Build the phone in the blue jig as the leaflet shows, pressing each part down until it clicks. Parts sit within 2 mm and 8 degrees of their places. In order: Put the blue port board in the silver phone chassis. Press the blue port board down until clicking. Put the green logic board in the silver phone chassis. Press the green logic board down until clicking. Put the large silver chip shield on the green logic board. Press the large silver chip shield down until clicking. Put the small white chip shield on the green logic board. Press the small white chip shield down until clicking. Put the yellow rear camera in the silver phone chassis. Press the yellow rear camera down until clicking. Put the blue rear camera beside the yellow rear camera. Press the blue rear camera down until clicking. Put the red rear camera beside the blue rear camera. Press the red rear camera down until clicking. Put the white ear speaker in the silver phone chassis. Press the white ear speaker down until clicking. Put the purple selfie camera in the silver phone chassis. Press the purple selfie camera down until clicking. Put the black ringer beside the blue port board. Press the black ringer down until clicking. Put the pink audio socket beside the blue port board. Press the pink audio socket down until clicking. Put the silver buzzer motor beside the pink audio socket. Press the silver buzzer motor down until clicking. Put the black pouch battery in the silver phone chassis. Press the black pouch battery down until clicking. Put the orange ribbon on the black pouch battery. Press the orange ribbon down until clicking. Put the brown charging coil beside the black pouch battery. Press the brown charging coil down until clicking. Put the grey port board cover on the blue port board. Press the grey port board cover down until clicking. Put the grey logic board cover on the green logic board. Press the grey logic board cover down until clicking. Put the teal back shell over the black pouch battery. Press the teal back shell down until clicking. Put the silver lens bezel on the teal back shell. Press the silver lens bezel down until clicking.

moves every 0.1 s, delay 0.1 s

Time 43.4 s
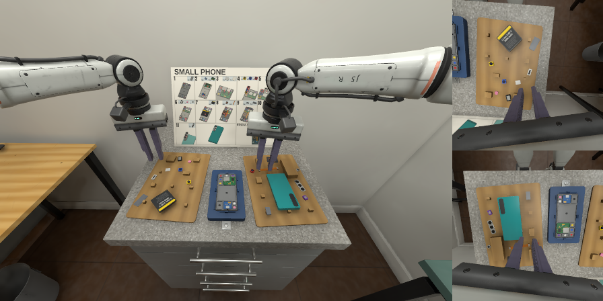C540 R535592337499600500402499519023e592513289 L444593348500600499402500480021e403519286 E500540

R555499509500509500500 L510504504
R552498509500508500500 L508504503
R547497507500506499500e519501487 L506504502
R535497505500504499500e513499490 L504505501
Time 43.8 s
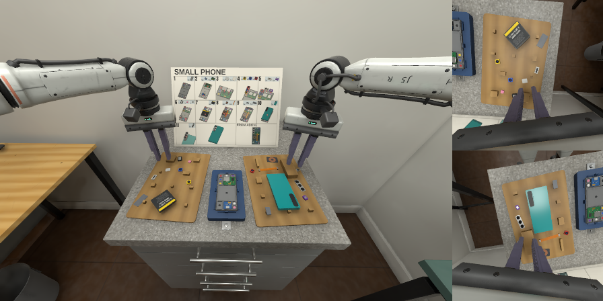C540 R559592341499600500405499532023e606515282 L449594350500600500402500480021e406520288 E500540

R523498504500503500500 L502504501
R512500502 L501503501
R504500501
hold
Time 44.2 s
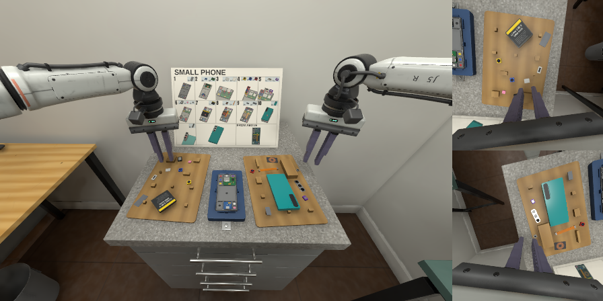C540 R570591343499600500407499536023e610516279 L451596350500600500402500480021e408521289 E500540

hold
hold
hold
L500506493501499500500
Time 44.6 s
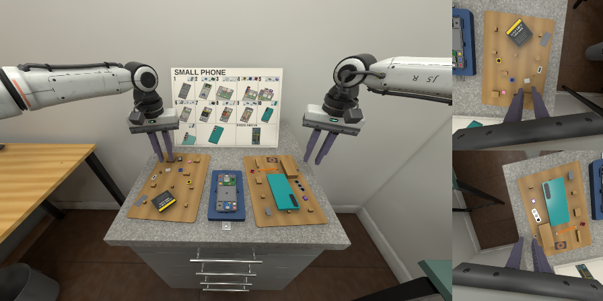C540 R570591343499600500407499536023e610516279 L451596350500600500402500480021e408521289 E500540

L501512488
L501513491
L501512497
L500510500
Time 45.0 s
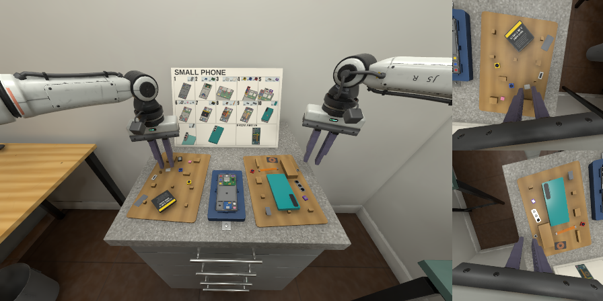C540 R570591343499600500407499536023e610516279 L451601347500600501402500480021e405522288 E500540

L500508500
L500504500
L500501500
hold
hold
L500501500500500500492
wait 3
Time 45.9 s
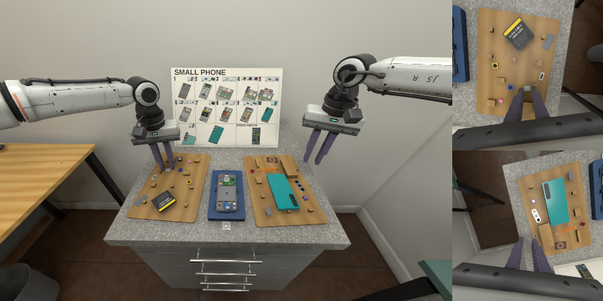C540 R570591343499600500407499536023e610516279 L451603347500600501402500480021e405524289 E500540

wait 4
L500500500
L500498500
L501489500500502500500
L504476499500506500500e503486498
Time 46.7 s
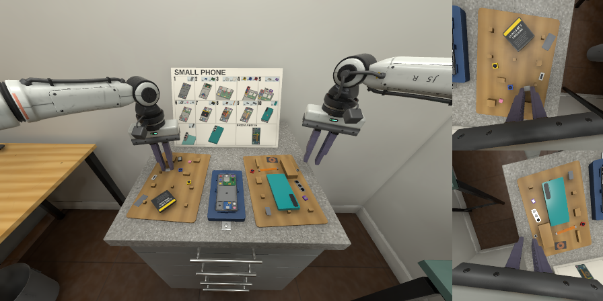C540 R570591343499600500407499536023e610516279 L451603347500600500402500480015e405524288 E500540

L518473495500517500500
L539481490500532500500
L551491486500543501500
L553497486500547501500e529499512
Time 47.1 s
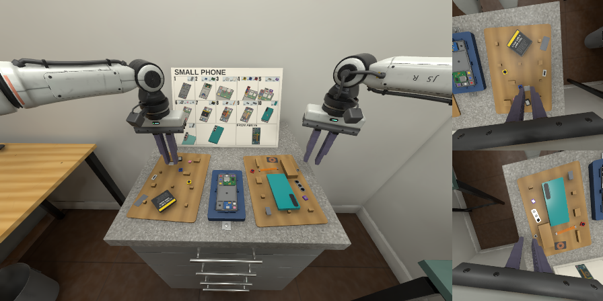C540 R570591343499600500407499536023e610515279 L460593344500600501400500507015e409519289 E500540

L552500486499548500500e531500511
L551501486499548500500e532501510
L552500486500548500500
L554500486500548499500
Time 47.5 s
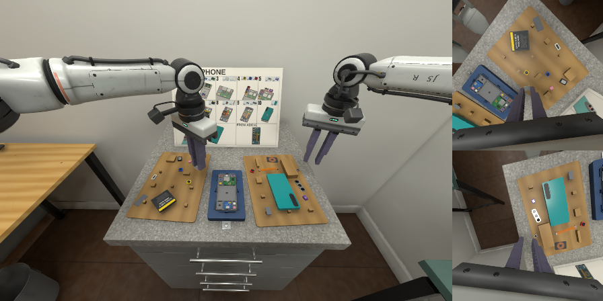C540 R570591343499600500407499536023e610515279 L483593338499600500431500573015e423519295 E500540

L551502486500543499500
L545506488500536500500e536505504
L532508491500525500500
L514510496500512499500
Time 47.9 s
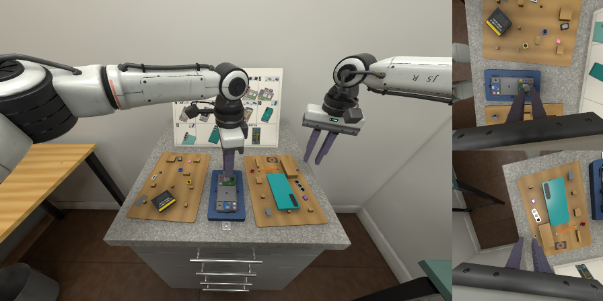C540 R570591343499600500407499536023e610515279 L506594332499600500490500600015e440522298 E500540

L503508500
hold
L500501500500500500500
hold
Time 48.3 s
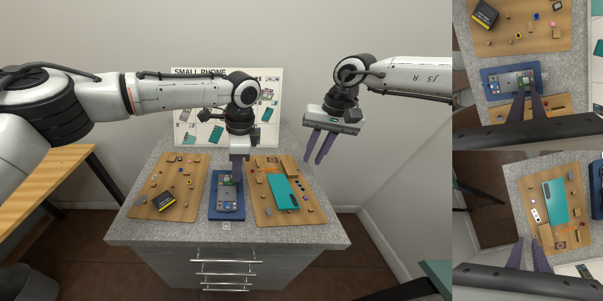C540 R570591343499600500407499536023e610515279 L510597331500600500501500600015e442524298 E500540

hold
L499501500
L499503500501500500500
L500504500
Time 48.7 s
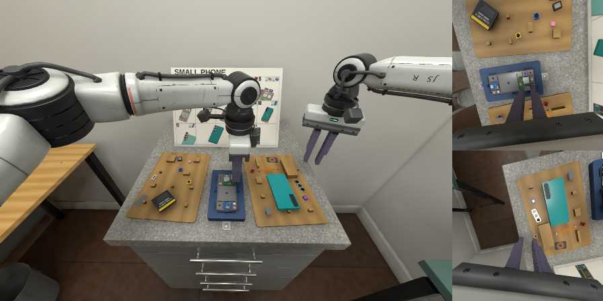C540 R570591343499600500407499536023e610515279 L509597331500600500501500600015e442524298 E500540

L500504500
L500503500
L500503500
hold
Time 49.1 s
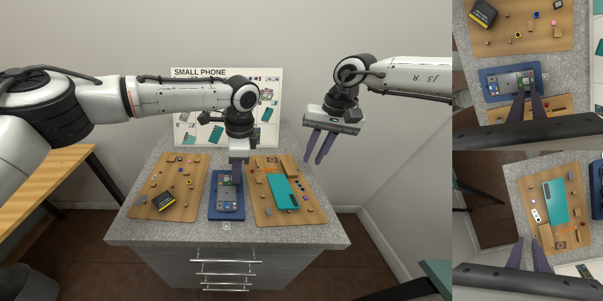C540 R570591343499600500407499536023e610515279 L509599331500600501501499600015e442525298 E500540

hold
hold
L500501500500500500505
hold
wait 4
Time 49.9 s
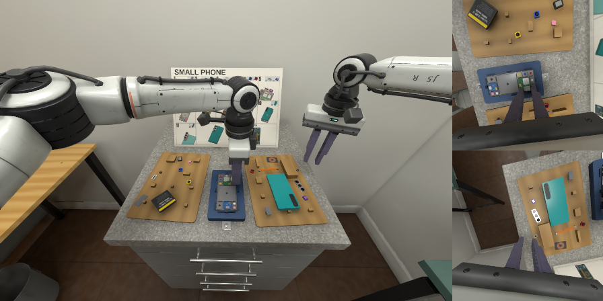C540 R570591343499600500407499536023e610515279 L509599331500600501501499600020e442525298 E500540

L500498500
L500495500499500500500
L498495504
L495498510
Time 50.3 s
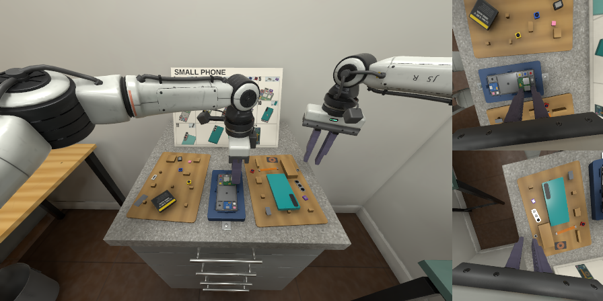C540 R570591343499600500407499536023e610515279 L509598331500600500501500600020e442525298 E500540

L495501511
L497502507
L499505502
L500508500
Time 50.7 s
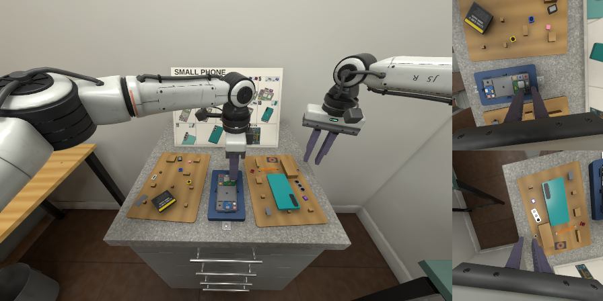C540 R570591343499600500407499536023e610515279 L507598335500600500501500600020e442525298 E500540

L500511500
L500514500
L500516500
hold
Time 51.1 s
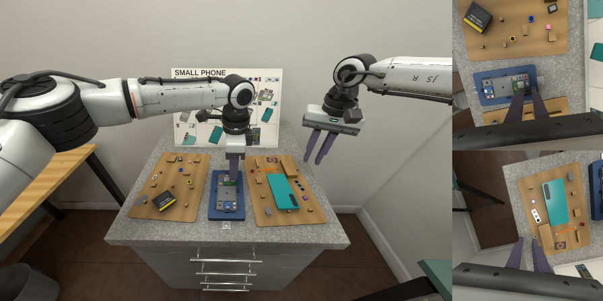C540 R570591343499600501407499536023e610516280 L508599335500600500501500600021e442526299 E500540

L500512500
L500506500
L500501500
L500497500e498495499
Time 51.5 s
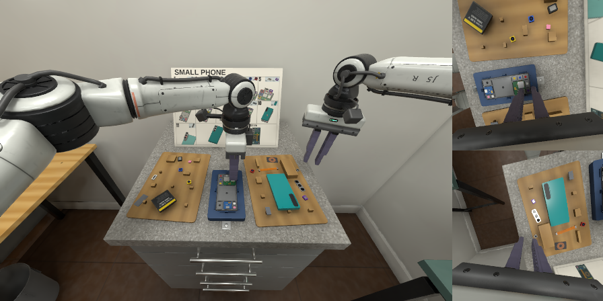C540 R570591343499600500407499536023e610516279 L507599335500600499501501600020e443526299 E500540

L500496500e499493499
hold
L500499500
hold
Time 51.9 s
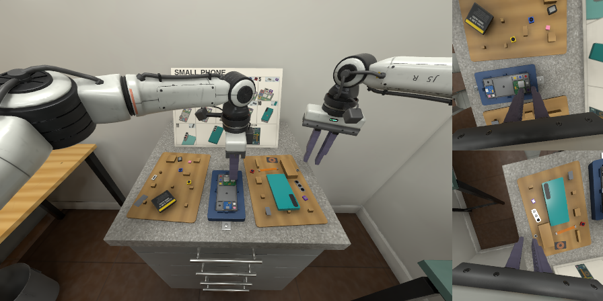C540 R570591343499600500407499536023e610516279 L507598335500600500501500600020e442525298 E500540

hold
L489492500500486500497
L477486500500471500500
L472489499500463500500
L471495499500459500500e475490495
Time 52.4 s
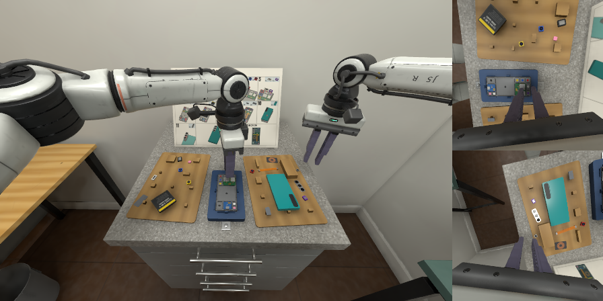C540 R570591343499600500407499536023e610516279 L502595335500600500479500598020e437523298 E500540

L472499499499457500500e477490494
L473499500499457500500
L473500500500457500500
L472500500500456501500
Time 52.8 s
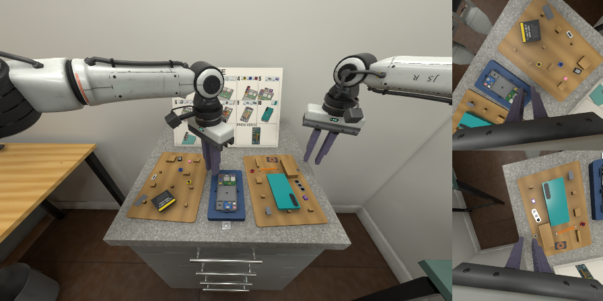C540 R570591343499600500407499536023e610515279 L490593335500600500424500565017e426518295 E500540

L471501499500456501500e479493492
L471502499500458500500e479492491
L474504499500465500500e481496492
L479505500499473500500e486499494
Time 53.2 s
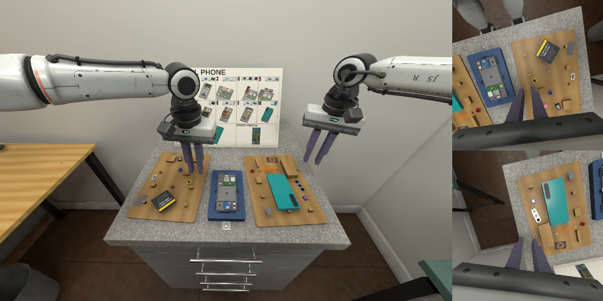C540 R570591343499600500407499536023e610515279 L477594334500600501400500505017e416516292 E500540

L489503500499485500500
L497501500
hold
hold
